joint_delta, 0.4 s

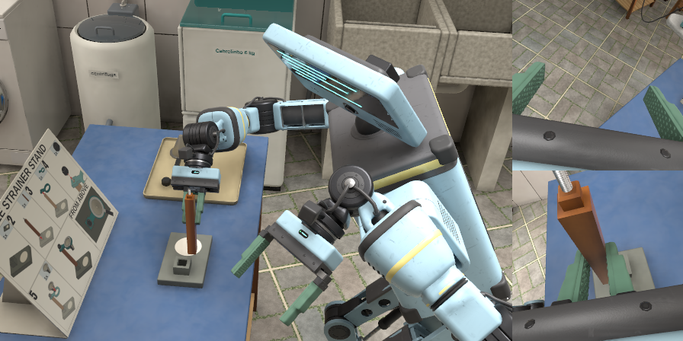R joints 97 25 -63 99 -87 58 -24, 513 63 158, 2 82 -57, 100 -3 -1, 19. L joints 80 111 -3 138 81 -98 -108, 338 486 391, 62 55 -56, 65 -76 -1, 110. Torso joints 379. Base. Camera 340 1121 1091, 2 -80 -59, -100 -5 3

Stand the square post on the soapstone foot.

R504450494422504500458494 L500500501500501500500500 B500500500
